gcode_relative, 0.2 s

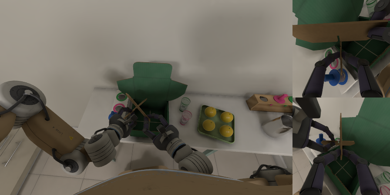R 316 -50 1050, 85 41 -32, 49 -85 20, 0, tips 0 -7 146, 0 7 146. L 370 17 1017, 75 -35 -56, -65 -55 -52, 0, tips 0 7 146, 0 -7 146. Base. Head -8 54. Camera 86 -10 1515, 58 -8 -81, -14 -99 0

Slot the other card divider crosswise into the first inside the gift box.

T1 G91 G1 X1.5 Y0.4 Z-7.3 A0.6 B0.9 C0.5 S0.0
